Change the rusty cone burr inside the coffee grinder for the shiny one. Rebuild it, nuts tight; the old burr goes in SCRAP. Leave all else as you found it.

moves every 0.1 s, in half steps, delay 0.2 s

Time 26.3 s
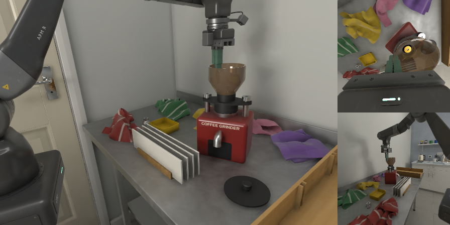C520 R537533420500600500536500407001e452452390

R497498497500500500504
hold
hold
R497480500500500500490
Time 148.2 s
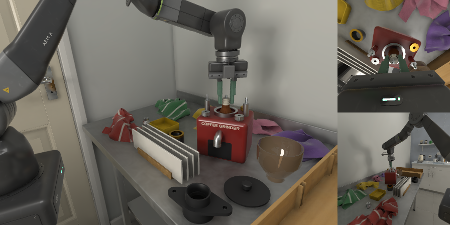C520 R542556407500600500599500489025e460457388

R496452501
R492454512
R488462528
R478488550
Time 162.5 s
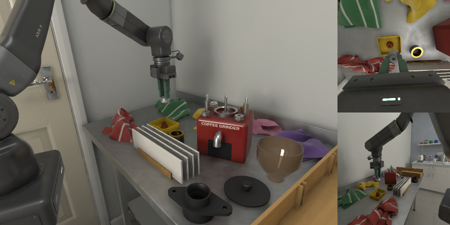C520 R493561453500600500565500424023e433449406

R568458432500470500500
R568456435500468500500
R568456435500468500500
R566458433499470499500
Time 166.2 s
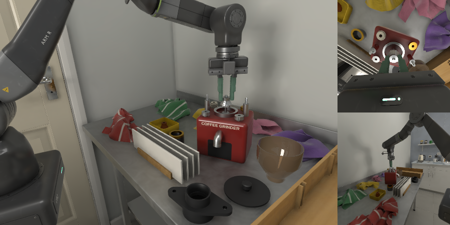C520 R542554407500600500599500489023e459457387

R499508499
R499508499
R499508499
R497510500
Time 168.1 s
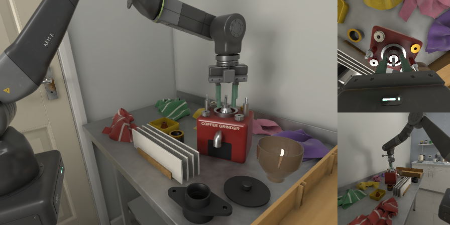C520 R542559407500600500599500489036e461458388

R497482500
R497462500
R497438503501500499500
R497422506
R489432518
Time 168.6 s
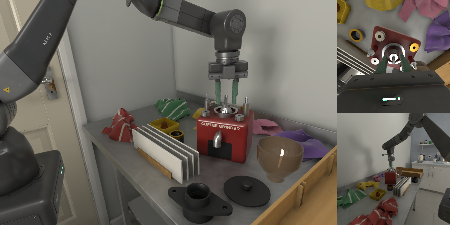C520 R542555407500600500599500489036e460457387

R483458535
R477494552
R474524563
R475546553
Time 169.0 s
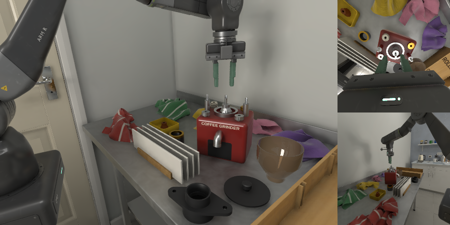C520 R540543410500600500599500489036e455453387

R485556533
R492554515
R497544503
R497526497
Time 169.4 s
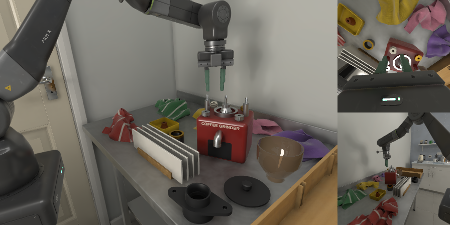C520 R536551423500600500599500489036e455456394

hold
hold
hold
R499512499
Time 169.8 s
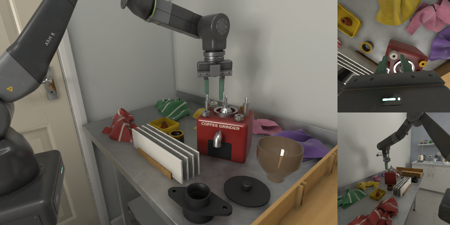C520 R535557423500600500599500489036e456458395

R499526499
R500532500
R499526499
R497514500500500500500
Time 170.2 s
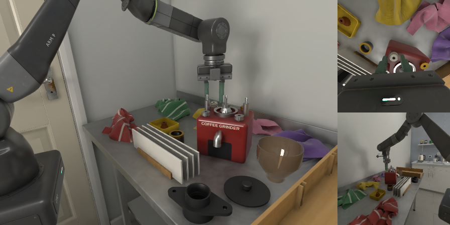C520 R535561423500600500599500489036e457459395

hold
hold
R499498499500500500480
hold
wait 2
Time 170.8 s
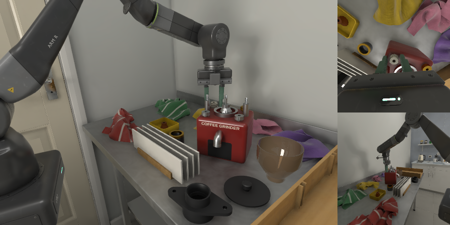C520 R535564423500600500599500489036e458460396

hold
hold
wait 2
R499478499
R499454499
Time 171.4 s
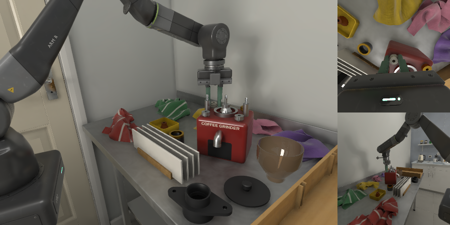C520 R535564423500600500599500489025e459460396

R500430494
R502418487
R510422469
R517440451
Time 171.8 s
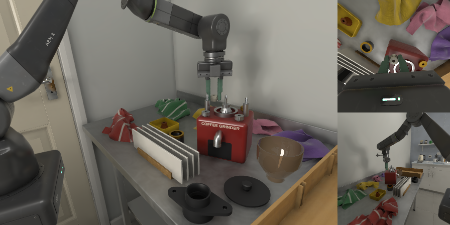C520 R535555423500600500599500489025e456457394

R523468440
R524494437
R517516457
R508526479
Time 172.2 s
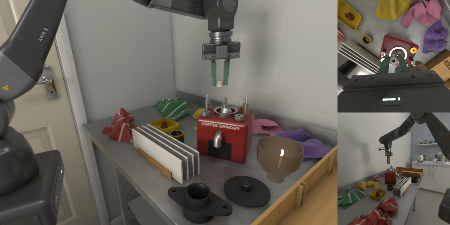C520 R539542414500600500599500489025e455453388

R502518493
R497506497
hold
hold
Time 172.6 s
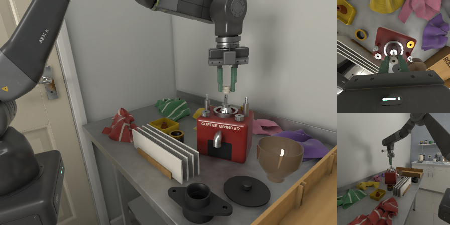C520 R542547408500600500599500489025e458455386

hold
R499502501
R499506501
R499510499
R499510499
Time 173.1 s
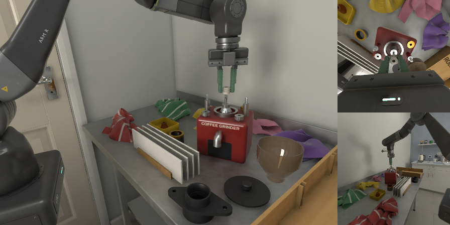C520 R542547408500600500599500489025e458455387

R499508499
R497508500
R497508500
R499508499
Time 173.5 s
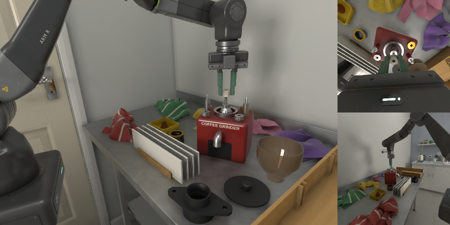C520 R542549408500600500599500489025e458455387

R499508499
R499510499
R497510500
R497508500
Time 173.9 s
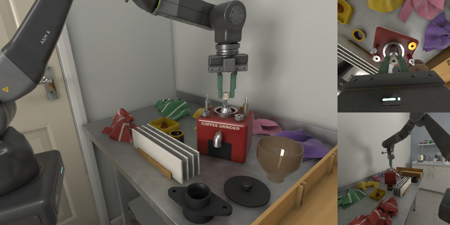C520 R542552408500600500599500489025e459456387

R499508499
R499508499
R499508499
R497508500
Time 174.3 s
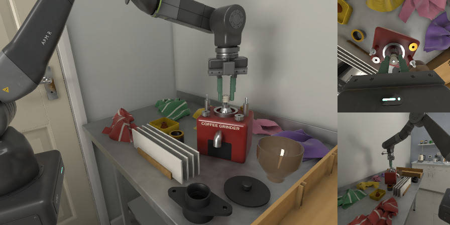C520 R542554408500600500599500489025e459457387

R497508500
R499508499
R499506499
hold
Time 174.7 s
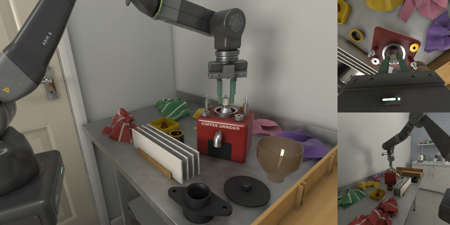C520 R542556408500600500599500489025e460457388

R499498499
hold
hold
hold
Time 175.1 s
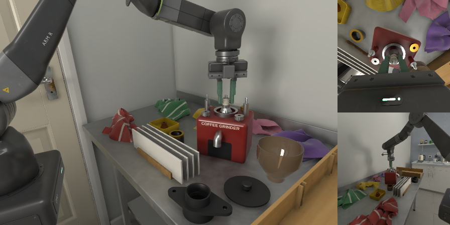C520 R542556408500600500599500489025e460457388

hold
hold
R500500500500500500511
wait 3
R497498500
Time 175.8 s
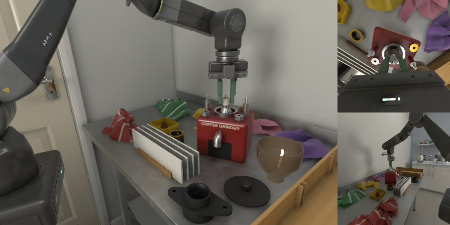C520 R542556408500600500599500489028e460458388

hold
R499486499
R499464499
R501438499500506500500
R506420500500514500500
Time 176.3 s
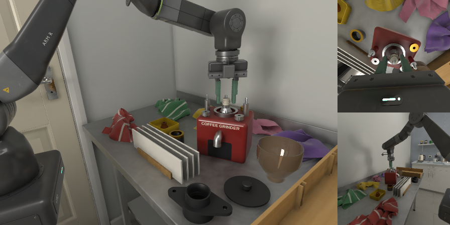C520 R542555408500600500599500489036e460457388

R521432502500532500500
R538464506500554500500
R552502509500572500500
R559532511500582500500
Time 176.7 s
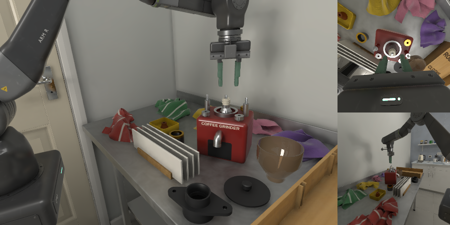C520 R544541408500600500597500477036e458455386

R549552509500572500500
R531564504500548500500
R514562501500524500500
R503554500501510499500
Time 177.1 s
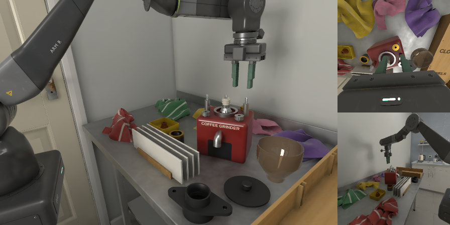C520 R556546410499600500570500429036e468466389

R500536500
hold
hold
hold
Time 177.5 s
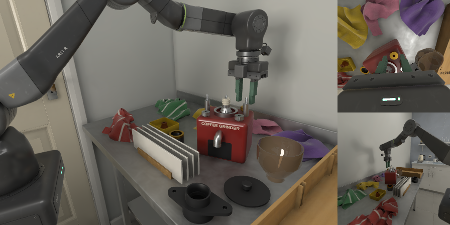C520 R558558410500600500561500421036e472471391

hold
R497512500
R497524500
R497526500
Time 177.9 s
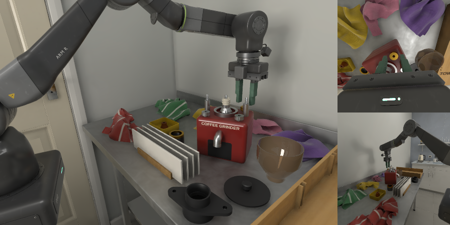C520 R558558410500600500562500421036e472471391

R497522497
R497514497
hold
hold
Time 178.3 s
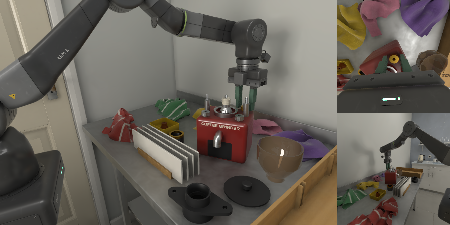C520 R558564410500600500562500421036e473473391

R497498500500500500480
hold
hold
hold
hold
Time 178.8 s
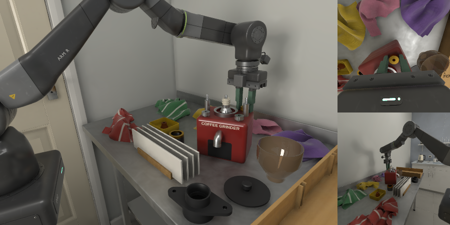C520 R558564410500600500562500421025e473473391

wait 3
R499472499
R499442499500498500500
R496416498499488499500
R493408498499474499500
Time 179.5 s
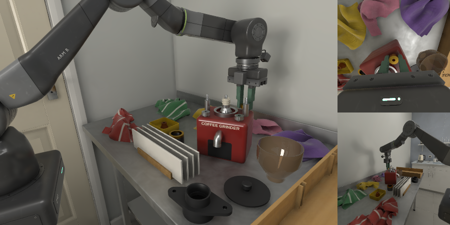C520 R558561410500600500562500421025e473472391

R487426498500444500500
R480458496499416501500
R477482496500400500500
R475496496500394500500
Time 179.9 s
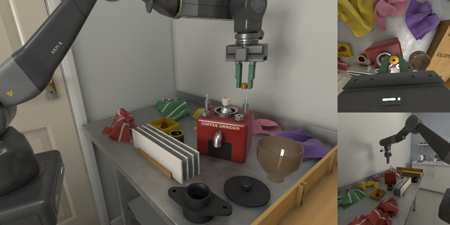C520 R556544410500600500583500445025e468466389

R473500495500394500500
R473500495500392500500
R476500495500392500500
R475502496500392500500
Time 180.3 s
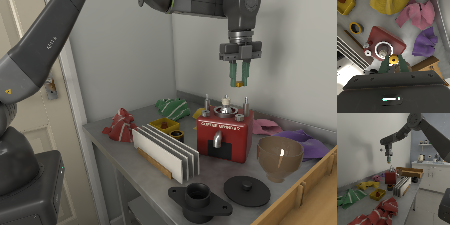C520 R552543409500600500599500511025e464461388

R475502496500392500500
R475498496500392500500
R476500495500394500500
R477502496500402500500
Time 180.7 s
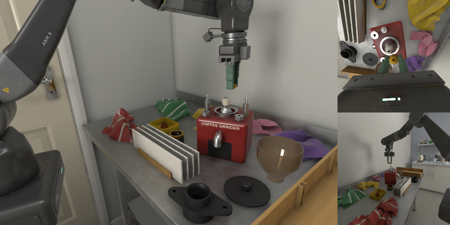C520 R546544408500600500551500586025e460457387

R483512497500430500500
R490520498500460500500
R494514497500482500500
R496502498500494500500
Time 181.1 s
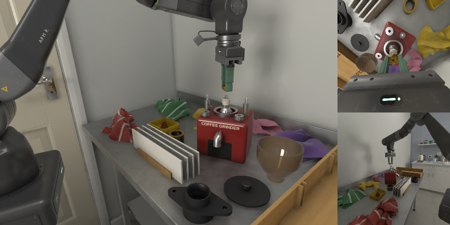C520 R542546408500600500491500600025e458455386

hold
hold
R499500499
R499504499
R499506499
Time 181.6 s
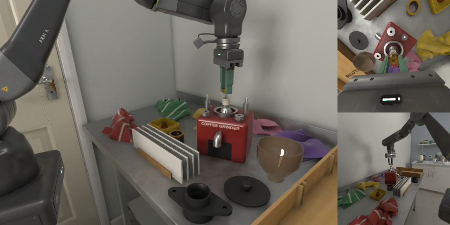C520 R542547408500600500486500599025e458455387

R500506500
R500508500
R499508499
R499508499
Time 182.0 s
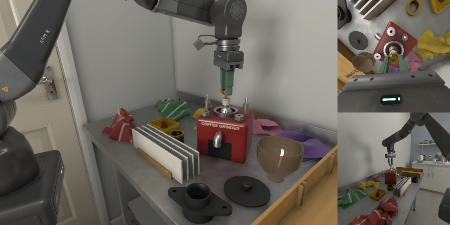C520 R542548408500600500486500599025e458455387

R499506499
R497506500
R499498499
hold
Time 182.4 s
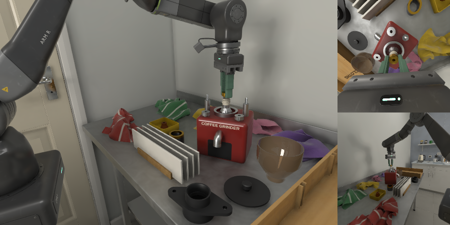C520 R542550407500600500486500599025e459456387

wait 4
R497498500501548499500
R497498500501598499500
R497498500500616500500
R497498500500618500500
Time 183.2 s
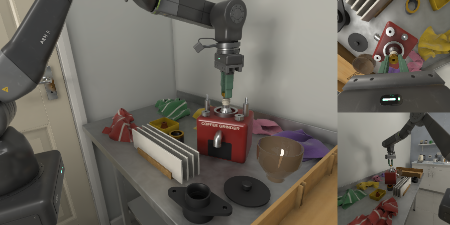C520 R542550407500600500500500600025e458456387

R497498500500618500500
R497498500500618500500
R497498500500618500500
R497500500500618500500
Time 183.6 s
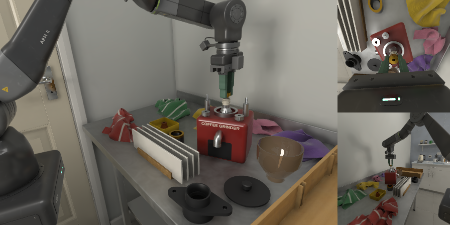C520 R542550407500600500578500563025e458456387

R499500501500618500500
R499500501500618500500
R499500501500618500500
R499500501500618500500
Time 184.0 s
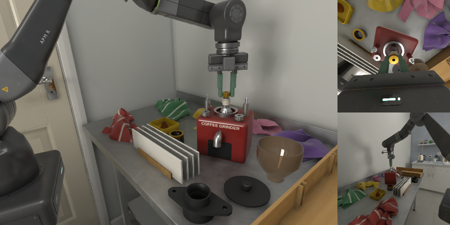C520 R542550407500600499598500478025e458456387

R499500501500618500500
R499500501500618500500
R499500501500618500500
R499500501500618500500
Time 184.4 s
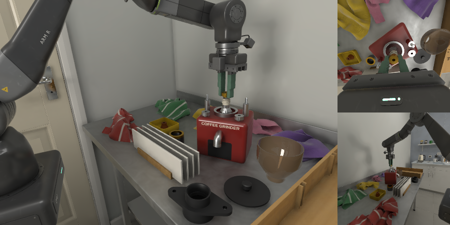C520 R541550407500600499544500410025e459456387

R500500500500618500500
R499500499500618500500
R499500499500618500500
R499500499500618500500
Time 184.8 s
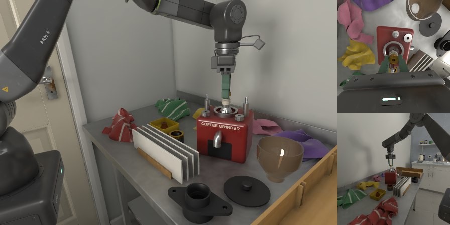C520 R541550408499600500457499410025e459456387

R499500499500618500500
R499500499500616500500
R497500500500616500500
R497500500500610500510
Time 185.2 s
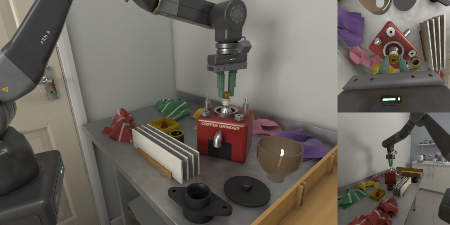C520 R542550408499600500403499477025e459456387

R497500500500570500508
hold
hold
R499498499500492500500
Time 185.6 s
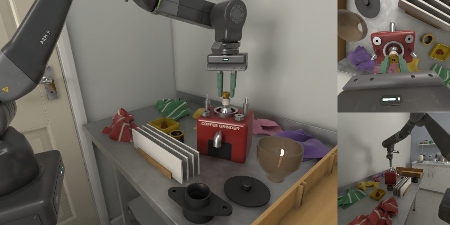C520 R542551408500600501412499548033e459456387

R499498499500450500500
R499498499500406500500
R499498499500388500500
R499498499501384499500
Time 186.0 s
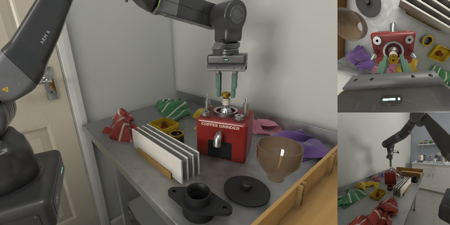C520 R542551408499600500406499535033e459456387

R497498500501384499500
R497498500500384500500
R499498499500382500500
R499498499500382500500
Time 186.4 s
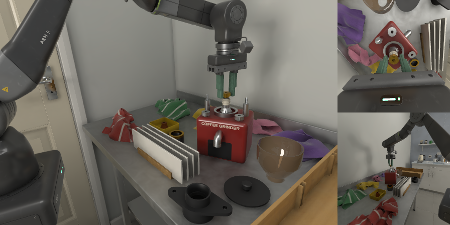C520 R542551408500600501413500451033e459456387

R499496499500384500500
R497498500500384500500
R499498499500384500500
R499498499499384499500
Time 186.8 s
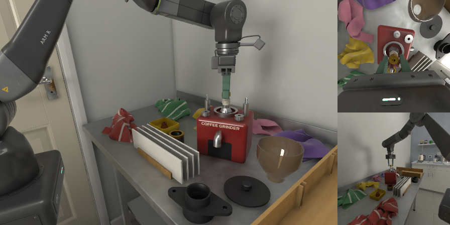C520 R542550408499600500483500401033e459456387

R499498499499384499500
R497498500500384500500
R499498499500384500500
R499498499500384500500
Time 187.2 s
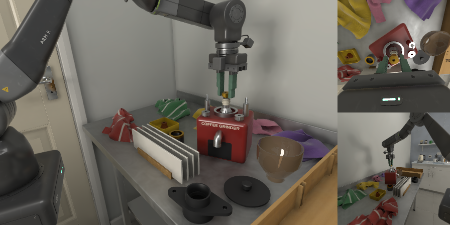C520 R542550408500600499565499424033e458456387

R499498499500382500500
R497498500500382500500
R497500500500384500500
R499500499500384500500
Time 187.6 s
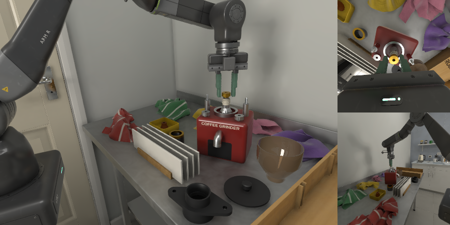C520 R542550407500600500600500503033e458456387

R499498499500384500500
R499498499500384500500
R497498500500384500500
R497498500500390500483
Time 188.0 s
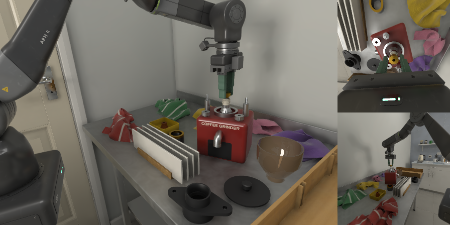C520 R542550407500600500561500579033e458456387

R499498501501426499500
R499498499501466499500
hold
R497500500500498500500
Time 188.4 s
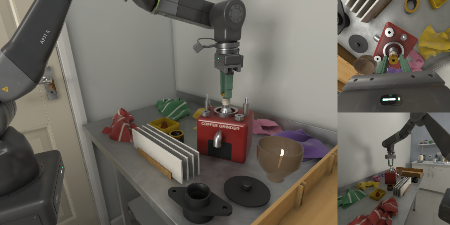C520 R542550408500600500490500600033e458455387

hold
hold
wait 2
R497500500500550500500
R497500500500600500500
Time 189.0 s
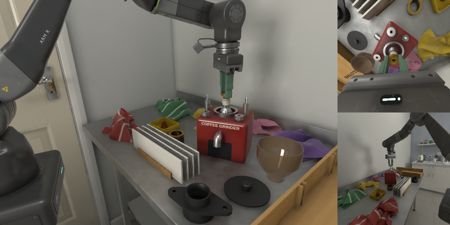C520 R542550407500600500486500599026e458455387

R499500499500616500500
R499500499500616500500
R499500499500618500500
R497500500500618500500
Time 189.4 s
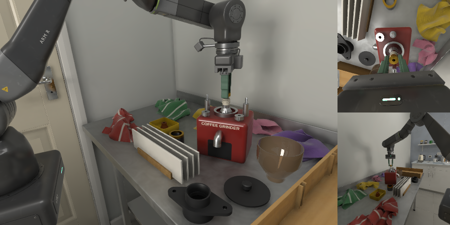C520 R542550408501600500553500585026e458455387

R497500500500618500500
R497500500500618500500
R497500500500618500500
R497500500500618500500
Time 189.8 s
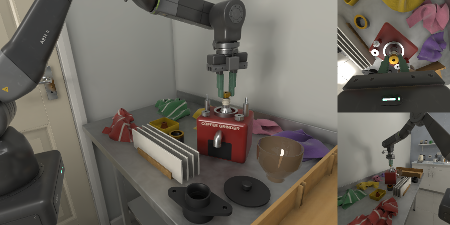C520 R542550408500600499599500512026e458456387

R497500500500618500500
R497500500500618500500
R497500500500618500500
R497500500500618500500
